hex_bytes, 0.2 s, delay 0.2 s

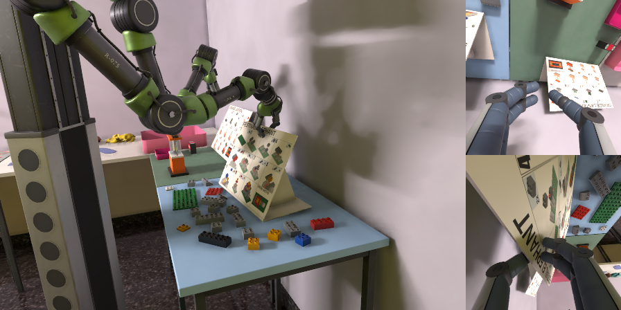R 103 237 1193, -16 87 47, -95 -1 -32, 0, tips 0 -13 145, 12 7 146, -12 2 143. L -89 128 1543, 20 92 33, -43 -23 87, 15, tips 0 17 145, 12 -15 146, -12 -15 146. Base. Camera 492, -2 26 97, 100 6 0

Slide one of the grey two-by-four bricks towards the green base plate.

7F07FA7F5800800800FFF80080C7FD80080F813800814816800800800800800800E13800800800800800800800800800800800800
